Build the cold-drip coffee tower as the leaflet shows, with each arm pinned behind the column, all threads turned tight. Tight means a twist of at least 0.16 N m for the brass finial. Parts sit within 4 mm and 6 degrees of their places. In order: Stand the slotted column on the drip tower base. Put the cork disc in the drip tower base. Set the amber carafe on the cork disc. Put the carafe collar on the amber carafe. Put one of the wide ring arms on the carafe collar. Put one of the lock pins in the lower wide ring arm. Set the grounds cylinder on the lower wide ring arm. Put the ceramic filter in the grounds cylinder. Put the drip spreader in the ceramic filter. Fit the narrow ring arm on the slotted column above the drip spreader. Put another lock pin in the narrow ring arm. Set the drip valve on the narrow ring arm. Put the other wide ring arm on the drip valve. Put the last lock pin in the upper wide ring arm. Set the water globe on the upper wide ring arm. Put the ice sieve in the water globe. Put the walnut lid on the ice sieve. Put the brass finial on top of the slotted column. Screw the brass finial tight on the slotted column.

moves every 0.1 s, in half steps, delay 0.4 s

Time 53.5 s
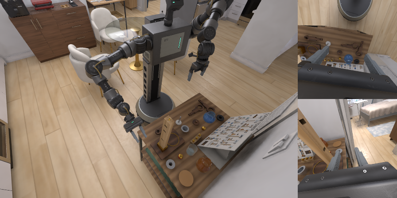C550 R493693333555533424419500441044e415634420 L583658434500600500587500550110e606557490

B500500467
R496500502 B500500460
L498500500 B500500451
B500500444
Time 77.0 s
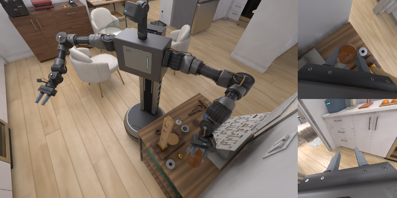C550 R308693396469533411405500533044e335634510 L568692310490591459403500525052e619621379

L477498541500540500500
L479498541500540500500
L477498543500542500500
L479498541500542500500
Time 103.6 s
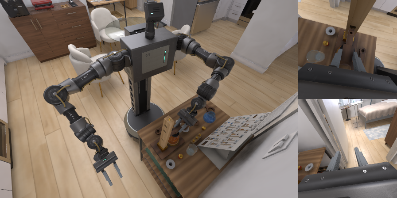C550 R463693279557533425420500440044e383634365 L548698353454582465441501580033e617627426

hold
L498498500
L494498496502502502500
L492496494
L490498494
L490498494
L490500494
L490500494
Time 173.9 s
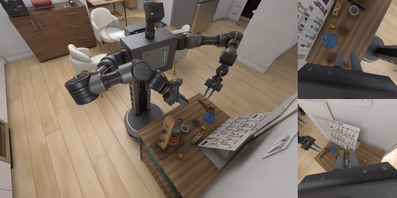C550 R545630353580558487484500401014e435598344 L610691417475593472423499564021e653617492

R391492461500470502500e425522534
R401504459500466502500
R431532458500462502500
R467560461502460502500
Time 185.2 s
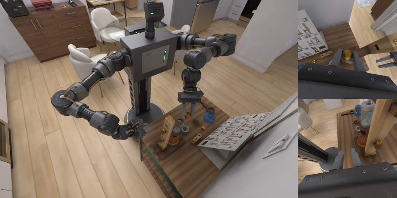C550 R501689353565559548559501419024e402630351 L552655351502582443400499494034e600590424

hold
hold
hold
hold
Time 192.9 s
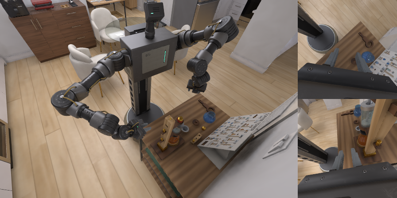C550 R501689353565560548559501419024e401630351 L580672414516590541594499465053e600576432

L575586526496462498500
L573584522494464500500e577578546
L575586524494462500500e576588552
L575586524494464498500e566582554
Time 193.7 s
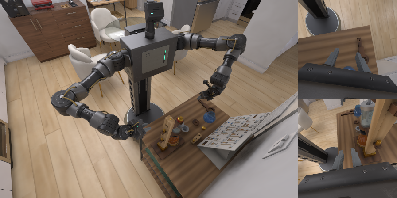C550 R501689353565559548559501419024e401630351 L608705425491592537597500523053e633604446

L544550515496480498500
L530536509498486498500
L516518504498492498500
L504506500
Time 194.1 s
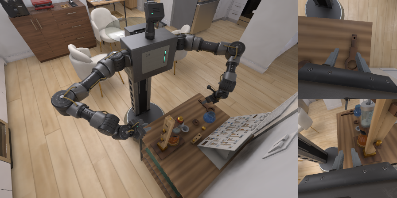C550 R502689353564560548559501419024e401630351 L623722429483593532589500546053e642619456

hold
L500498500500500500500
hold
hold
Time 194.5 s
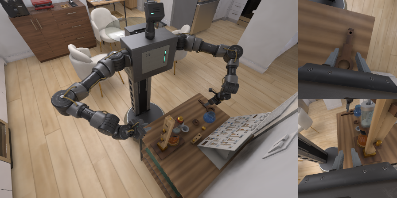C550 R502689353564560548559501419024e401630351 L630730432481594529583500555053e645627461

hold
L496518502500498500500
L494534504
L496540506
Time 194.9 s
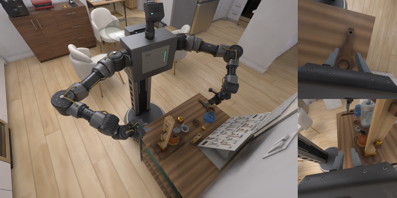C550 R501689353564560548559501419024e401630351 L630730432481594528583500556053e645627461

L500530502
L500520500e498522506
L498510500500500500472e500520508
L500504500
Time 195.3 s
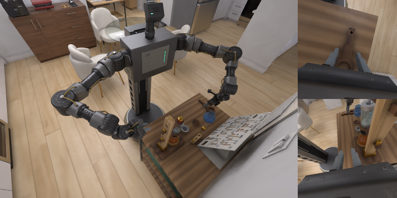C550 R501689353564560548559501419024e401630351 L629734432481594528582500557053e645629461

L500504502
hold
hold
hold
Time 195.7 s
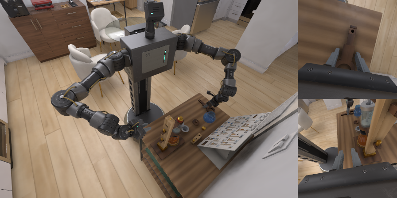C550 R502689353565560548559501419024e401630351 L629738432481594528582500557049e645634461

L498480502498502500500
L496458502498506500500
L488444504500518500500
L478448511502528500500
L474450513502536500500
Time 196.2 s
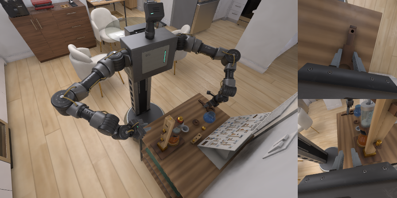C550 R501689353564560548559501419024e401630351 L629738432481594528583500557033e645634461

L472448513500540502500
L472446515500540502500
L470446515500540500500e488448484
L472448513502540500500e485436480
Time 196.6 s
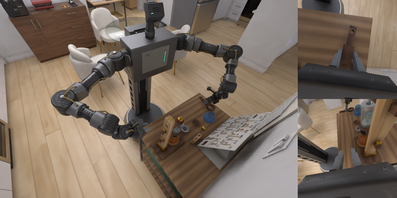C550 R501689353564560548559501419024e401630351 L626728434485594530590500544033e646628462

L472446511502540500500e481438479
L472446513500540500500
L472446513500540500500e480446485
L472448509500540500500e471436479
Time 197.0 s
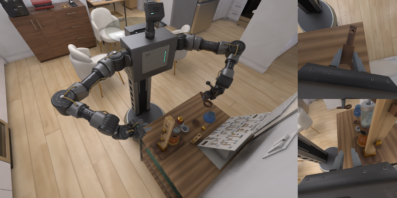C550 R502689353564560548559501419024e401630351 L621718436493594533598500521033e645619461

L472450505502540500500e469440477
L470452501502540500500e473450481
L472452497500540500500
L472454495500540500500
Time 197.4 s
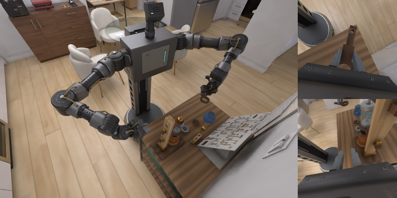C550 R502689353564560548559501419024e402630351 L615706439504594533599500489033e641608458

L474456491500542500500e461446479
L474458487500542500500e451438475
L471458483500540500500e453442479
L471460479500540500500e457456481
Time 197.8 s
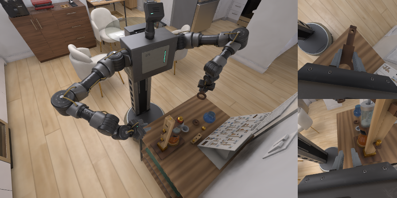C550 R501689353564559548559501419024e401630351 L609696439513594531592500461033e636597454

L471464475502540500500
L473464471500540500500
L473466467500540500500
L473468465500540500500
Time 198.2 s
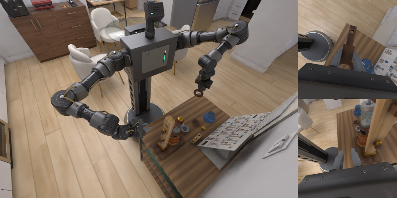C550 R501689353565559548559501419024e402630351 L604688436522594526577499436033e627586449

L473468461500540500500
L473470457500540500500
L473472453500540500500
L472474449500540500500e456470489
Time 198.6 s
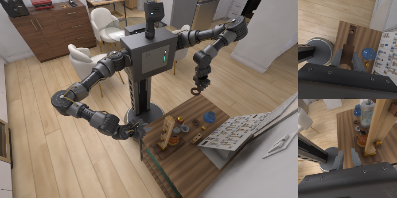C550 R502689353564560548559501419024e402630351 L598681430528594519556500417033e619579446

L472476447500540500500e446458494
L472474445498540500500e448462496
L470474447498540500500e460476495
L470476445498542500500e470486495
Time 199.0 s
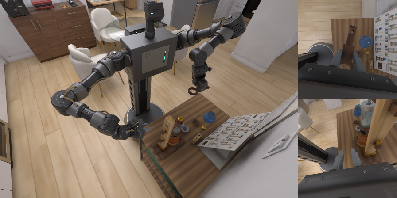C550 R502689353564560548559501419024e401630351 L593675421533594510531500405033e612574442

L472476445500542500500e472488495
L472476445500540500500e474488495
L470476445500540500500
L470476445498540500500
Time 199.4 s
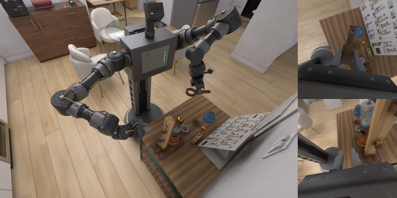C550 R501689353565559548559501419024e401630351 L587670410534594500502499400033e602567441

L470476445498542500500
L470476447500542500500e490500494
L473478453500538500500
L483486468500524500500
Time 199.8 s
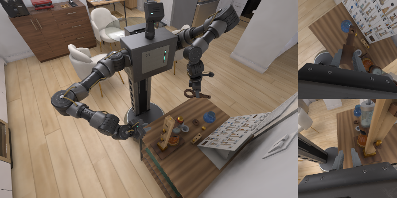C550 R501689353564560548559501419024e401630351 L581665398533594491474500403033e596565440

hold
hold
L500500502
hold
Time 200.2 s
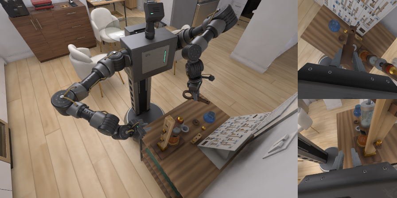C550 R502689353564560548559501419024e401630351 L576660388529594482449500414033e593565438

hold
L489492482500516500500
L479484463500532500500
L473480453500540500500
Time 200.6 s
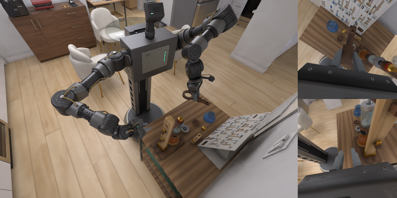C550 R502689353564560548559501419024e401630351 L575660387529594482447500415033e593565438

L473482455498542500500
L475482459498542500500
L477484463498540500500
L477486465500540500500
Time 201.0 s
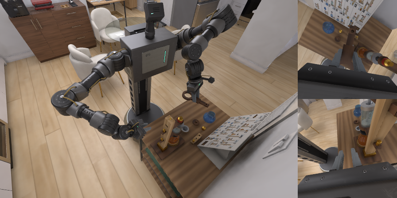C550 R502689353564560548559501419024e401630351 L573658382526594478436500423033e592564438

L477488465500542500500
L477488469500540500500e500498500
L479488471500540500500e500498502
L481490473500540500500e502500502
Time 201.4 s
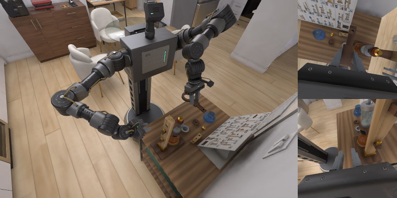C550 R502689353564560548559501419024e401630351 L567655374519594471417499444033e591564438

L481492475498540500500
L481494477498540502500
L483496480500540502500
L483496482500542500500
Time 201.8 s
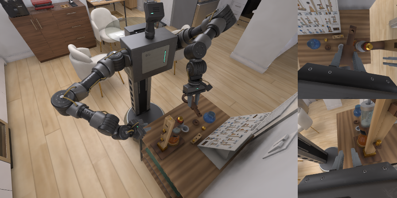C550 R501689353565560548559501419024e401630351 L563652367510594467404500470033e591564437

L486496484500540500500
L486498486500540500500
L488498488500540500500
L488500490500540500500
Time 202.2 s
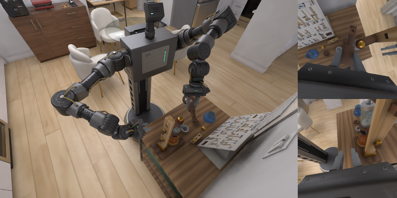C550 R501689353564560548559501419024e401630351 L560652363501594465400499495033e592566437

L488500490498540500500
L488500490498542500500
L488500490500540500500e496504494
L488500490500540500500e492504492
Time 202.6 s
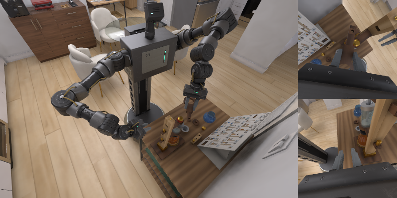C550 R501689353564560548559501419024e401630351 L556651360490594467404500527033e594567436

L488500490500540500500
L488500492500540500500
L490502492500538500500
L490504492500534500500
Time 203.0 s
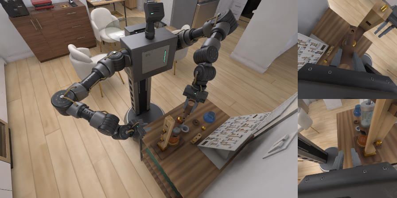C550 R502689353564560548559501419024e401630351 L554651358481594471415500553033e594569435

L488508492500526500500
L486516492500516500500
L486522490
L490518492500502500500
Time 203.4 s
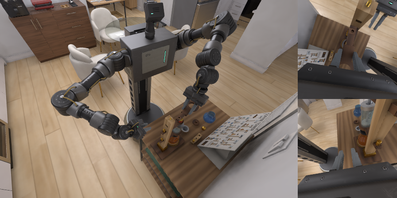C550 R502689353564560548559501419024e401630351 L552651356474594477433500574033e593570433

hold
hold
hold
hold
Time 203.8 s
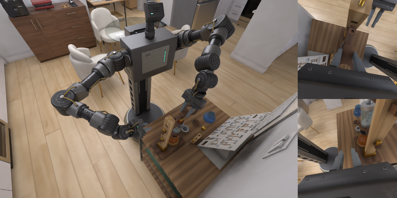C550 R501689353564560548559501419024e401630351 L549655354472594480441500581033e590573430

hold
hold
hold
hold
hold
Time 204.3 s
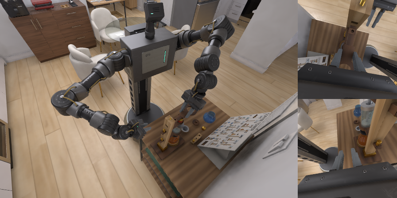C550 R501689353564560548559501419024e401630351 L549655354472594480441500581033e590573429

hold
L496500498
L492500496
L490500496
L488498496
L488498494
L490500494
L492500494
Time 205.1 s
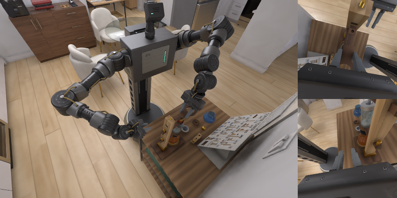C550 R502689353564560548559501419024e401630351 L548655353472594480441500581033e589573429

L490500492
L490498492
L488498492
L490498492
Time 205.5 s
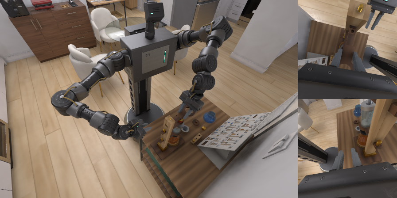C550 R501689353564560548559501419024e401630351 L546655352472594480441500581033e587574428

L490500492
L488500492
L488500494
L490498494
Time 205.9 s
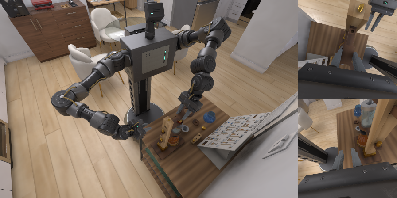C550 R502689353564560548559501419024e401630351 L544655351472594480441500581033e585574427

L490498494
L490498492
L490498492
L490498492
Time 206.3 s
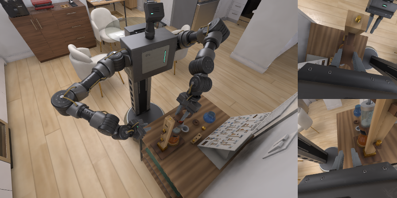C550 R502689353564560548559501419024e401630351 L542655349472594480441500581033e583575426

L490498494
L490498494
L490498494
L490498492
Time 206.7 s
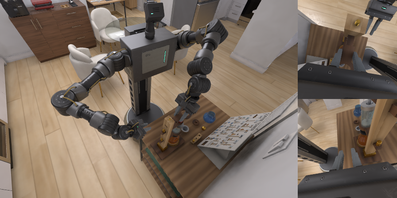C550 R501689353564560548559501419024e401630351 L540655348472594480441500581033e581576424

L490498492
L490498494
L490498494
L490498494
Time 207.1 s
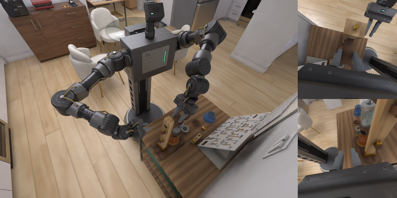C550 R502689353564560548559501419024e401630351 L538655346472594480441500581033e579577423

L490498494
L490498494
L490498492
L490498492
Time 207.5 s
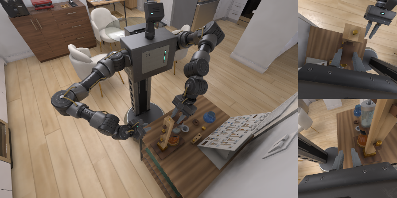C550 R502689353564560548559501419024e401630351 L536655345472594480441500581033e577578422

L492496494
L494498496
hold
L498498500
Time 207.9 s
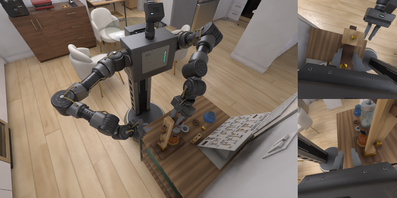C550 R502689353564560548559501419024e401630351 L534655343472594480441500581033e575579421

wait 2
L506498504
L510500508500502502512
L510500508
L506498506
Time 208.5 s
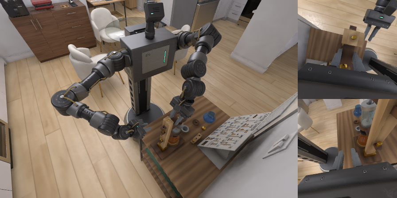C550 R502689353564560548559501419024e401630351 L533655343472594480441500581033e573579421

hold
hold
hold
hold
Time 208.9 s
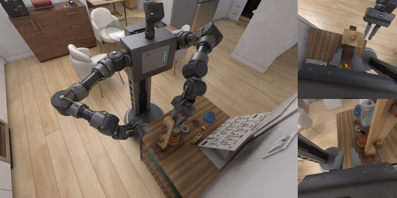C550 R502689353564560548559501419024e401630351 L534655344472594480442499581033e575579421

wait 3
R512506512500508498505 L508480506
R527516525502516496500 L518458513500498500500
R541524541502526496500 L539444529500494500500
R550526551502532494500 L555450544500492498500
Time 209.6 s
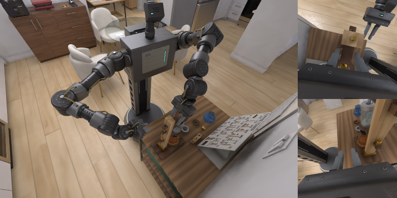C550 R501689353564560548559501419024e401630351 L534655344471594480442499581045e575578421

R558530556504538492500 L578470554500494498500
R562532558504540490500 L588496557500496500500
R566530556502542492500e522548495 L594526555500502502500
R570524550502542494500e540550487 L592546551500508504500
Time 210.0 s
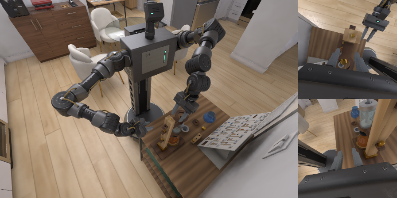C550 R506692357570558542551501414029e400633352 L538649347472594480440499580045e578574425

R571514542500542496500e557554480 L589558547498510504500e581514536
R573510538500542498500e575560478 L590562549498510502500e579522536
R575498530500542500500e597556475 L588560549498510502500e585534535
R577492524500542502500e619544470 L586558549498510504500e589550535
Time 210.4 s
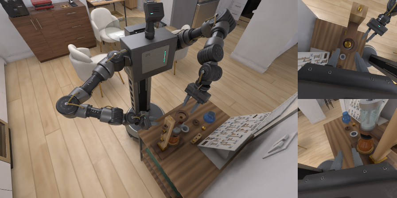C550 R518698369582553523526500404029e401642353 L554647358473594479438500579045e594568435

R581482516500540506500e647514464 L587558545498510504500e585554537
R578478512500538508500e679460457 L583556544500508502500e575552538
R566476504500532506500 L569546538500506502500e559546532
R550480500500524506500 L551534530500506502500e543534527
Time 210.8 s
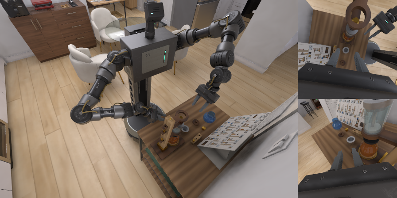C550 R532700376585552498498501400029e416653349 L572659368469593479444500583045e611573443

R538486499502520506500e688326502 L539526523
R534488495502520506500e699310542 L535526521500504500500
R538492489502522506500 L543532525e533532523
R547496481502526506500 L555538528498502502500e541542531
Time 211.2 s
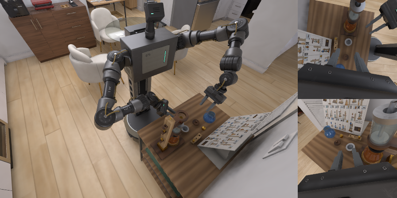C550 R548696379580555477472501404029e448648341 L588670377466592480449499586045e627584451

R555500476502530508500 L561544532e541546533
R559510468502536506500 L567552534e541550537
R561524456500540504500e586518563 L571560538
R560546442500542502500e555562532 L573562536500498500500e537554539
